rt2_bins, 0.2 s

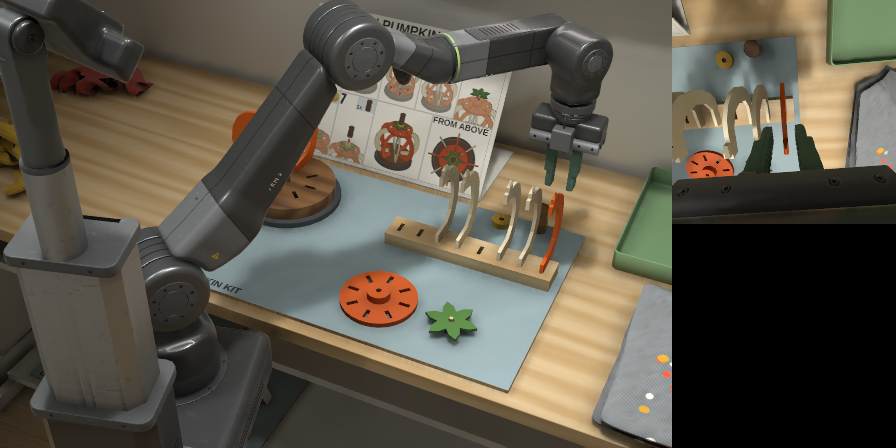R 410 -565 196, -4 1 -100, -27 -96 0, 24. Camera -962 -487 1137, 77 17 -61, 20 -98 -2

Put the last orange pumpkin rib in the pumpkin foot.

0 128 128 123 128 128 128 198
